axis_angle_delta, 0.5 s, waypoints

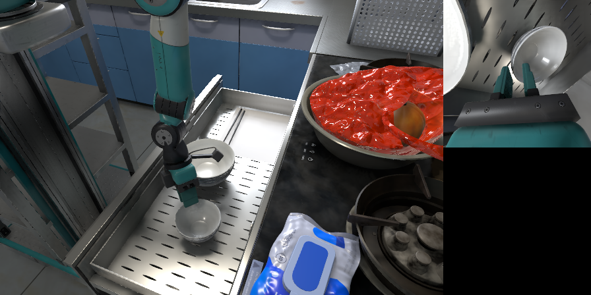R 598 -118 641, 27 -23 -94, 72 -60 35, 22. Camera 859 -506 1229, -29 68 -67, 93 36 -3

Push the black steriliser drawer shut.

position: -3.3 3.0 8.0; rotation: 0.49 -0.15 -0.86 7.4
